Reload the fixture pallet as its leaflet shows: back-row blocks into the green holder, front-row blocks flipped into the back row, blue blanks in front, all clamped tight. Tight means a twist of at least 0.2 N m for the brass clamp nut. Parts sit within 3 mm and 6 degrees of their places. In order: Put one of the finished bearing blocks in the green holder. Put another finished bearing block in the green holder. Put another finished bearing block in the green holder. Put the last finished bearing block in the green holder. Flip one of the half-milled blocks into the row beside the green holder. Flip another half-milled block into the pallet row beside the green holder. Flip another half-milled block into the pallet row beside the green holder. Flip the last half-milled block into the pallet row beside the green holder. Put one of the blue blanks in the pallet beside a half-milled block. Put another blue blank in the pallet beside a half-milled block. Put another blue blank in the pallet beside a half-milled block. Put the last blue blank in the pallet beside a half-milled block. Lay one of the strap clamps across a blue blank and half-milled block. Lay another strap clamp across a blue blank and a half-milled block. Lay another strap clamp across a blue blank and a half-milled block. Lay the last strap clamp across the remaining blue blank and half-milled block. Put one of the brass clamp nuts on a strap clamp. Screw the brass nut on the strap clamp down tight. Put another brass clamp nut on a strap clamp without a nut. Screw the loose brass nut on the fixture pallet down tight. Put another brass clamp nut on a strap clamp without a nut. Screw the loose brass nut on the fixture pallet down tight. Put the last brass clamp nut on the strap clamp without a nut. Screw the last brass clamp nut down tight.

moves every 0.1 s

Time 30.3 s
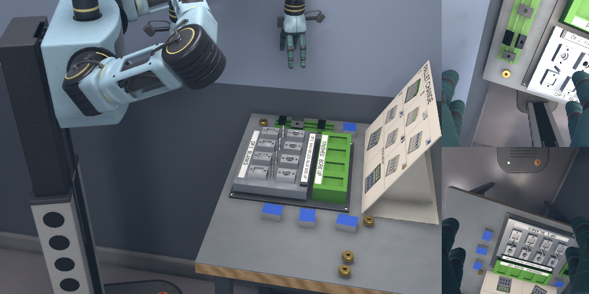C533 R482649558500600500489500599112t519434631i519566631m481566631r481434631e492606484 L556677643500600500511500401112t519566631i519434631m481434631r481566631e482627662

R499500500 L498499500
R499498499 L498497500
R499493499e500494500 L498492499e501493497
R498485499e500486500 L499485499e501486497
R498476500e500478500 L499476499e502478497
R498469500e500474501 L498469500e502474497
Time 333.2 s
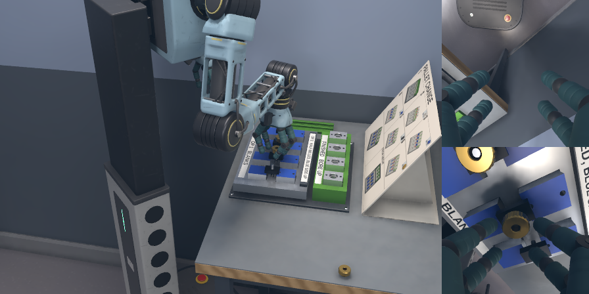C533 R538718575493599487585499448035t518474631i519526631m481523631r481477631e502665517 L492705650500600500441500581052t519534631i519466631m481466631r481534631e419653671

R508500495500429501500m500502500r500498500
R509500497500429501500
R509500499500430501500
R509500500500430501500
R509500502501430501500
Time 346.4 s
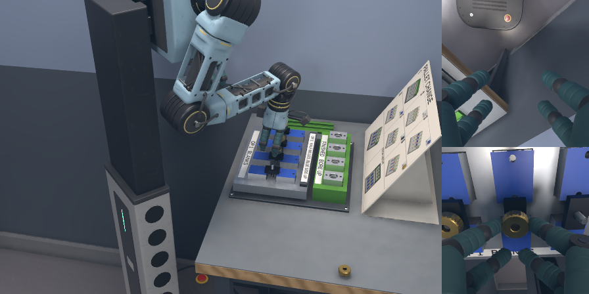C533 R536718580486599503475500403022t518481631i519519631m481511628r481488629e482662532 L492705650500600500441500581052t519534631i519466631m481466631r481534631e419653671

R499499499500501499500
hold
hold
hold
R498500498501491500500t500503499i500496499
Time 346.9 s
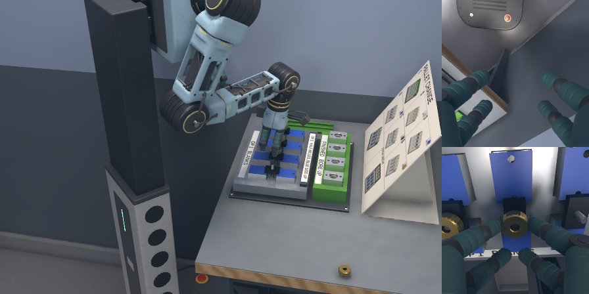C533 R536718579487599503474500404022t518481631i519519631m481511628r481488629e481662532 L492705650500600500441500581052t519534631i519466631m481466631r481534631e419653671

R498499497501480500500t500499500i500499500
R499499494501462500500t500498500i500502500m500502500r500498500
R500499492500446500500t500496500i500504500m500505500r500495500e532508468
R502500491500435500500t500495500i500506500m500509501r500491501e541507463
R503500490500430500500t500497500m500510502r500491502e546504462
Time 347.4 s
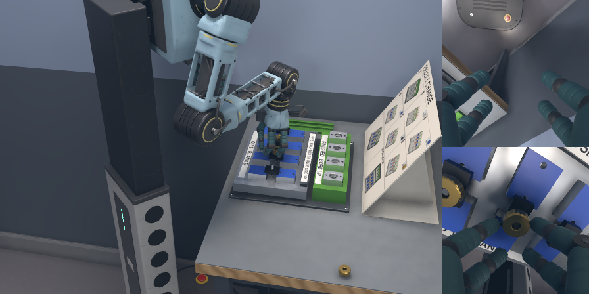C533 R536718577488599495536500407032t518476631i519524631m481517629r481482629e490664523 L492705650500600500441500581052t519534631i519466631m481466631r481534631e419653671

R505500490500428501500i500502500m500508502r500492502e548501464
R507500491500428501500m500506502
R508500492500428501500
R509500494500428501500r500498500
R509500496500429501500m500502500
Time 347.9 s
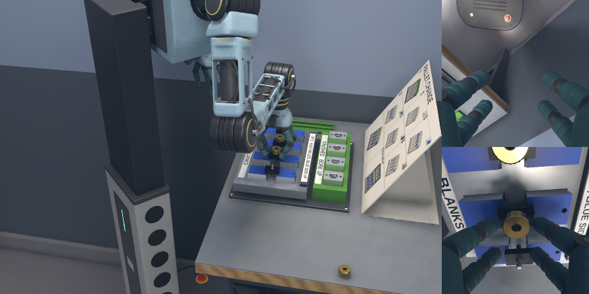C533 R539718574498599486598499482034t518475631i519525631m481524631r481476631e510663511 L492705650500600500441500581052t519534631i519466631m481466631r481534631e419653671

R510500499500429500500
R510500501500429500500m500501500
R509500503500429500500
R508500504500429501500
R506500505499429501500
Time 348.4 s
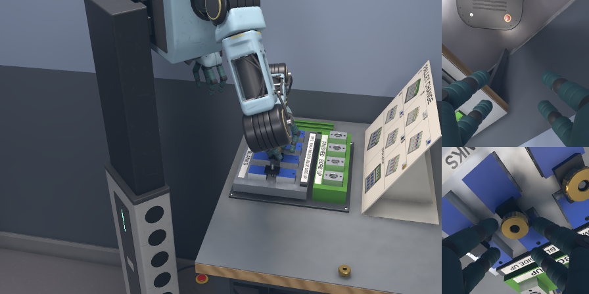C533 R543718576511599491567499574034t518475631i519525631m481525631r481475631e528658505 L492705650500600500441500581052t519534631i519466631m481466631r481534631e419653671

R505500507499428501500
R503499508500428500500
R501499509500429501500
R499499509500429501500
R497500509500429501500
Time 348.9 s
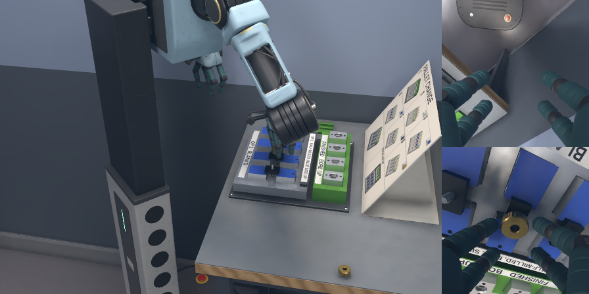C533 R544718580514599504472500596034t518475631i519525631m481525631r481475631e541651503 L492705649500600500441500581052t519534631i519466631m481466631r481534631e419653671

R496500508500428500500
R494500507500428500500
R492499506500429500500
R490499504500429501500
R490499503500429501500
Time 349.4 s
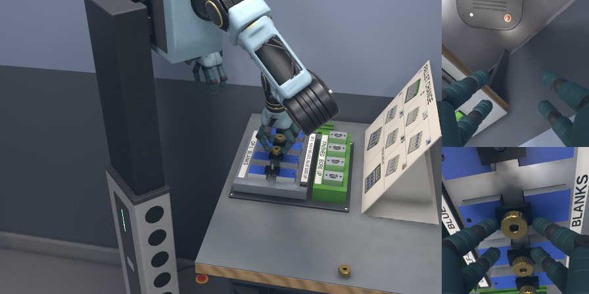C533 R541718582506599513407501537034t518475631i519525631m481525631r481475631e550644503 L492705649500600500441500581052t519534631i519466631m481466631r481534631e419653671

R490500500500428500500
R490500499500432500500
R493500498500451500500
R496499499500473501500
hold
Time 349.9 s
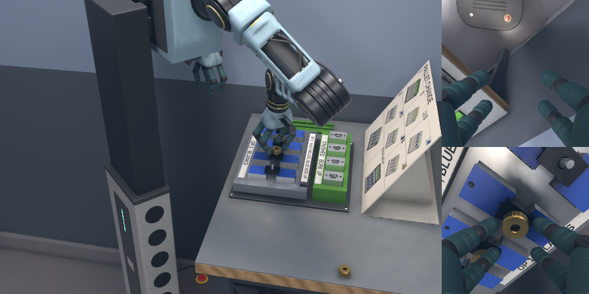C533 R538718582494599512410500457034t518475631i519525631m481525631r481475631e555640504 L492705650500600500441500581052t519534631i519466631m481466631r481534631e419653671

hold
R498500499500499500500
hold
hold
Rt500505500i500494500m500496500r500505500
R499500500500502500500
